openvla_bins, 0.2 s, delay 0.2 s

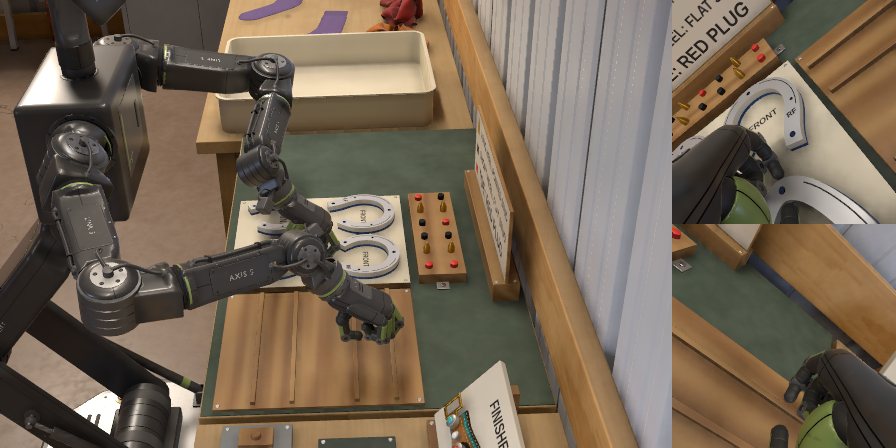R 58 197 1594, 4 85 53, 100 -5 -1, 13, tips 18 27 106, 18 67 108, 6 44 74, -10 40 66, -21 39 59. L -49 70 1882, -4 86 52, -100 -3 -2, 15, tips 17 -25 108, 18 -66 108, 6 -45 63, -10 -43 56, -22 -42 51. Base. Camera 1076, -4 -84 -54

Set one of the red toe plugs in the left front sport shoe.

128 128 128 128 128 128 33 128 128 128 128 128 128 128 128 128 128 128 128 128 128 128 140 109 129 128 124 124 42 128 128 127 128 128 128 128 128 130 128 129 130 128 129 131 128 128 128
